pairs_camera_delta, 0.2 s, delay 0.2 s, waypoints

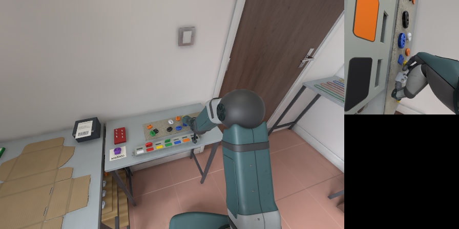R 131 51 915, 46 13 88, -78 -42 46, 24, tips 16 20 107, 16 73 108, 7 44 69. Base. Head 7 44. Camera 683, 0 -72 -69

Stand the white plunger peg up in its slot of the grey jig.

position x=+2 y=-2 z=-2 rotation rx=-8.0 ry=+0.2 rz=+11.7 grip=+1 thumb thumb_x=+0 thumb_y=+0 thumb_z=+0 index index_x=+0 index_y=+1 index_z=+0 middle middle_x=+0 middle_y=+0 middle_z=+5
